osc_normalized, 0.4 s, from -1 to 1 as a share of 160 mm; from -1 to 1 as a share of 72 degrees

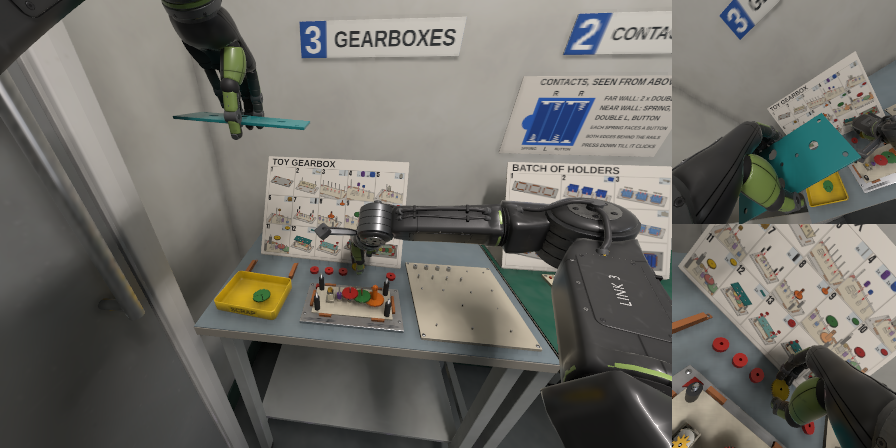R 535 -307 31, 2 -3 -100, 92 -39 3, 23, tips 16 29 124, 24 67 125, 6 67 125, -10 40 58, -21 41 53. L 525 -85 394, -1 0 -100, -90 43 1, 75, tips 15 -3 125, 21 -94 126, 4 -93 125, -12 -93 122, -27 -96 106. Base. Camera 104 -41 446, 79 -37 -50, -42 -91 0

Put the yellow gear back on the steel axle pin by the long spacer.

[-0.058, 0.077, 0.270, -0.002, 0.001, -0.037, 0.82, 0.000, 0.000, 0.000, 0.000, 0.000, 0.000, 0.000, 0.000, 0.000, -0.006, 0.005, -0.004, -0.003, 0.007, -0.006, 0.000, 0.000, 0.000, 0.000, 0.000, 0.000, -0.26, 0.000, 0.000, 0.000, 0.000, 0.000, 0.000, 0.000, 0.000, 0.000, 0.000, 0.000, 0.000, 0.000, 0.000, 0.000, 0.000, 0.000, 0.000]
